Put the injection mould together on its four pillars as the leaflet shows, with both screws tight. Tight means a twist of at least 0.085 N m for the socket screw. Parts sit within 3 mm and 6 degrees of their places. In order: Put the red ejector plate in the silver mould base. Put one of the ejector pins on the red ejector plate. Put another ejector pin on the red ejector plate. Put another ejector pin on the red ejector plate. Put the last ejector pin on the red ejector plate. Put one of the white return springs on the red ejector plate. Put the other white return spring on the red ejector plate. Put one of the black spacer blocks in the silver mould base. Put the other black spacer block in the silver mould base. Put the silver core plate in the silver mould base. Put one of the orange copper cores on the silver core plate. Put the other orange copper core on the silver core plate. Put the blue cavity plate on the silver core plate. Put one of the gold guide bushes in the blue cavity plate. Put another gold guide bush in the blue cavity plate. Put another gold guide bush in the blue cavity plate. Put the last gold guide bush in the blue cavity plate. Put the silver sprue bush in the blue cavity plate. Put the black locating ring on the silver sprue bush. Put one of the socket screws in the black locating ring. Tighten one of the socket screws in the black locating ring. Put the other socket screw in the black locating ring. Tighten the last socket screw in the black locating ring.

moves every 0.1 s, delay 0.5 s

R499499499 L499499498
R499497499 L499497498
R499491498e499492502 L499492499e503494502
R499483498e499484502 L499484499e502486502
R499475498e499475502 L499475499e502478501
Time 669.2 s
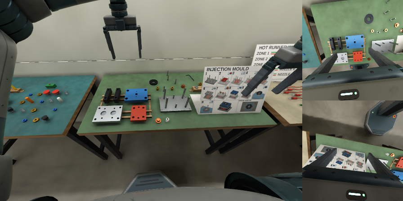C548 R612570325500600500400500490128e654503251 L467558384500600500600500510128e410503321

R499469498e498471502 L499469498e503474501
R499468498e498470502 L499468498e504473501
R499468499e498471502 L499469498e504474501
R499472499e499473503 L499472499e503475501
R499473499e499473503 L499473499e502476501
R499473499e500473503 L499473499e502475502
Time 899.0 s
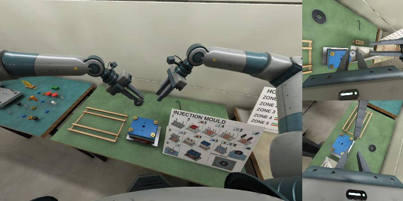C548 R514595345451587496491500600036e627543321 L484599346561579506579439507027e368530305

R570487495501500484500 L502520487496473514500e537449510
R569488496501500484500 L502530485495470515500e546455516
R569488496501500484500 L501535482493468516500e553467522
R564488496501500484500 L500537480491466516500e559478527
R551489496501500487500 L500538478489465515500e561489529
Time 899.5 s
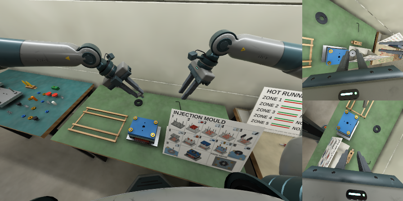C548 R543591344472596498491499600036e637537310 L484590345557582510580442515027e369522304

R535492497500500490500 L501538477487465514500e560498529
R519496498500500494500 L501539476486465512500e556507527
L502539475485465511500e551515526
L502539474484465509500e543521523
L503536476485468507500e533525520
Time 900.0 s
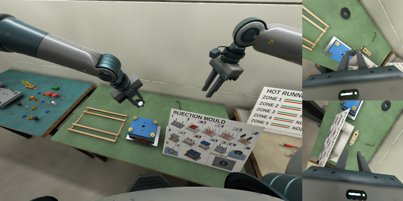C548 R572586342493600500491499600036e646534298 L485604338528594521575465557027e388504311

L502530482489478504500e521522514
L501522489494489502500e511519510
L500512495498496500500e504511505
hold
hold
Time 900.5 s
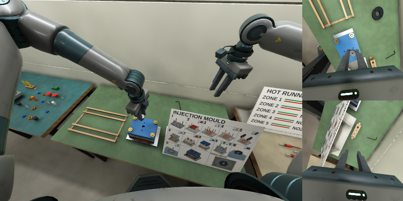C548 R579585342500600500491500600036e647534295 L486623327502600505534495594027e414509324

hold
hold
hold
hold
hold
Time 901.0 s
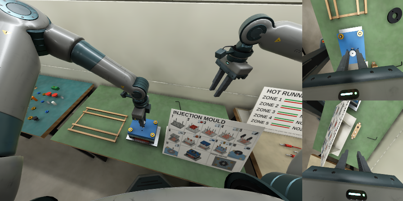C548 R579585342500600500491500600036e648534295 L487629324500600500524500597027e417513327

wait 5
R498498498 L498499499
R497498498
hold
hold
hold
L499505498
L499509498
L498512498
L499511498
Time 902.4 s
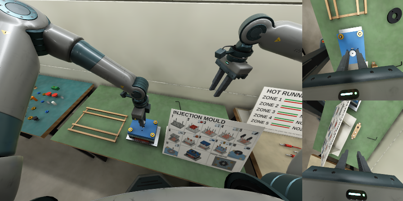C548 R578585342500600500491500600036e647533296 L487629325500600500524500597027e416513326

L499509498
L499506498
L499503499
hold
hold
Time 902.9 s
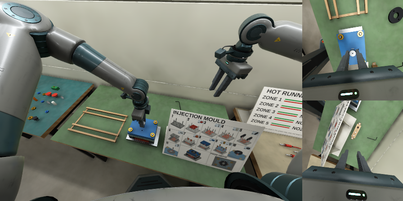C548 R578585342500600500491500600036e647533296 L486632324500600500524500597027e417516327

hold
L499502499
L499505498
L499508498
L499510498
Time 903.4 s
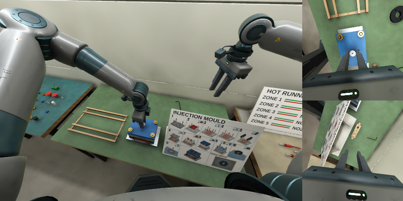C548 R578585342500600500491500600036e647533296 L486635324500600500524500597027e417518328

L499510499
L499508499
L499504499
L499502498501500500510
L499500498501500500509
hold
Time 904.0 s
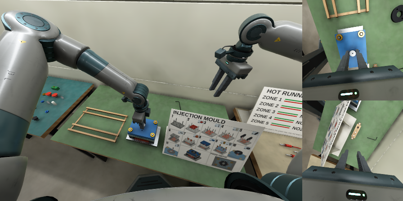C548 R578585342500600500491500600036e647533296 L486638324500600500524500597027e418520329

hold
L499498499
L499491499
L499483501e497487496
L497473509500502500500e492481493
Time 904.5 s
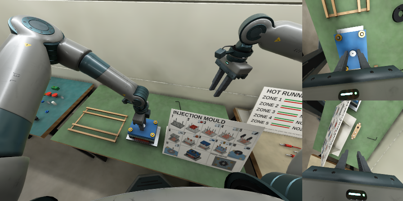C548 R578585342500600500491500600036e647533296 L486640324500600500524500597036e418521329

L494470521500505500500e487482492
L490479538500510500500e483493494
L487493553500513500540e484509499
L485505562500515500540e487521503
L484511565500515500538e490526505
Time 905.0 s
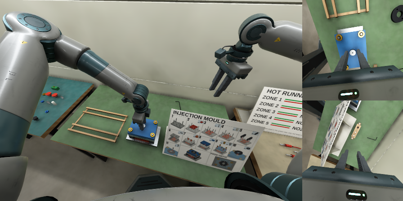C548 R578585342500600500491500600036e647533296 L486635325500600501525500597036e417518328

L484516564500516500500e496530507
L484521562500515500500e501533508
L485527560501515500500
L486532559501514500500
L486535558502514500500
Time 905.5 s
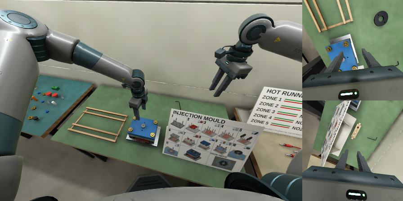C548 R578585342500600500491500600036e647533296 L482631345500600500540500592090e412518327

L486536557502514500500
L486535555502513500500
L488534551502513500500
L490528539502510500500
L494522525
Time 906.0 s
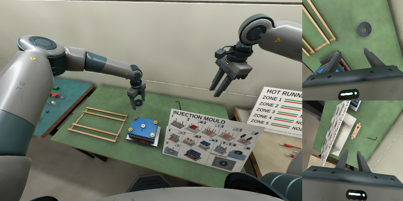C548 R578585342500600500491500600036e647534296 L476642372500600499559501581092e412533330

L497512512502503501500
hold
hold
hold
hold
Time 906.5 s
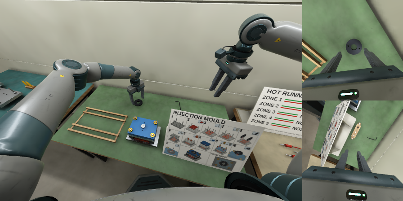C548 R578585341500600500491500600036e647533295 L470657394501600499573500568092e422554333

R499499499
hold
hold
hold
L499506499500500499500
L499513499
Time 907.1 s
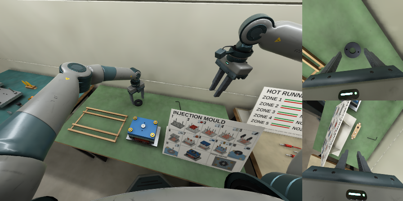C548 R578585342500600500491500600036e647533295 L470659395500600500574500567092e423556333

L499519499
L499518499
L499512499
L499505498500500500500
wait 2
L499499499500500500460
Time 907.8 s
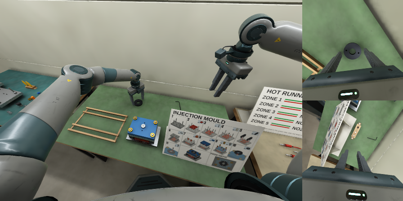C548 R578585342500600500491500600036e647533295 L470663396500600500574500567092e424559333

L499499499500500500460
L499499499500500500460
L499499499500500500490
L499499499500500500490
L499499498500500500490
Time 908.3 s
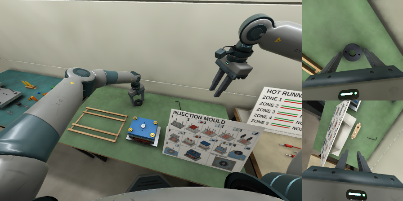C548 R578585342500600500491500600036e647533295 L470666395500600500574500567086e425561333

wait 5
L500491498
L500481496500499500500
L503467484500494500500e489470501
L506458469500488500500
L509454454500483500500
L511454446500480500500
L511455443499479500500
